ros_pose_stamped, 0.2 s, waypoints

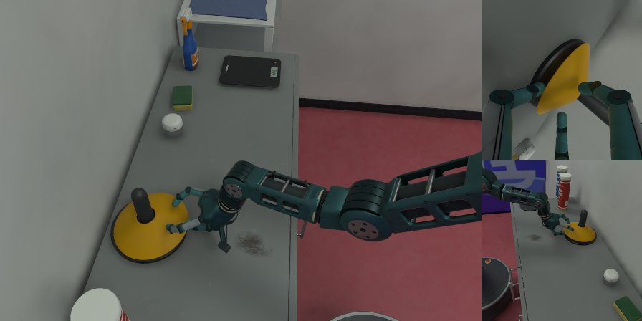R 610 297 59, 60 59 -54, 38 39 84, 60, tips 0 -38 152, 33 19 152, -33 19 153. Camera 128 501 891, 49 -41 -77, -63 -78 1
pose: {position: {x: 0.6096, y: 0.2967, z: 0.0592}, orientation: {x: 0.337, y: 0.812, z: 0.440, w: 0.185}}
gripper: {position: 0.0600}
thumb: {thumb_x: 0.0000, thumb_y: -0.0383, thumb_z: 0.1521}
index: {index_x: 0.0332, index_y: 0.0192, index_z: 0.1521}
middle: {middle_x: -0.0331, middle_y: 0.0191, middle_z: 0.1525}

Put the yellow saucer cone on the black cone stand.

pose: {position: {x: 0.6050, y: 0.2915, z: 0.0540}, orientation: {x: 0.337, y: 0.812, z: 0.440, w: 0.184}}
gripper: {position: 0.0598}
thumb: {thumb_x: 0.0000, thumb_y: -0.0388, thumb_z: 0.1522}
index: {index_x: 0.0338, index_y: 0.0194, index_z: 0.1521}
middle: {middle_x: -0.0335, middle_y: 0.0190, middle_z: 0.1525}
